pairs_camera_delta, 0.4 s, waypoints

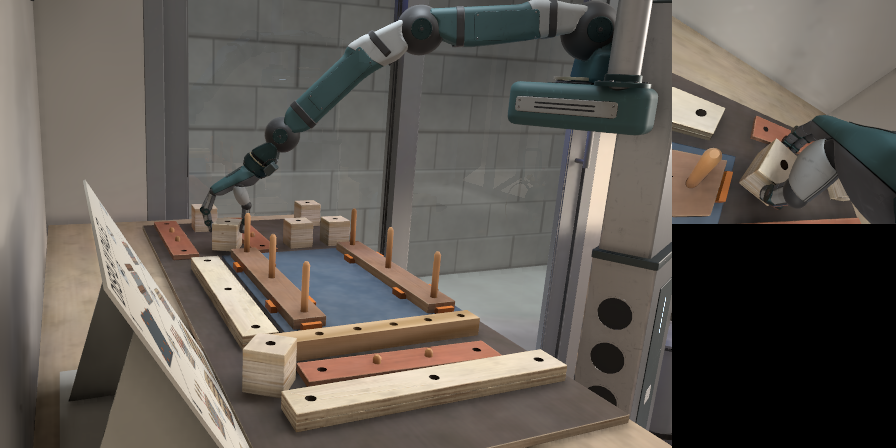R -241 5 1366, -6 97 23, -100 -7 5, 50, tips 16 13 124, 24 78 125, 6 78 125. Base. Camera 414, 5 -97 -24

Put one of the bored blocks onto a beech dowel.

position x=+34 y=-73 z=-30 rotation rx=-0.2 ry=-0.4 rz=-0.5 grip=-15 thumb thumb_x=+1 thumb_y=+15 thumb_z=-2 index index_x=-1 index_y=-9 index_z=-1 middle middle_x=+0 middle_y=-8 middle_z=-2 | base forward=+0 left=+0 turn_left=+0.0
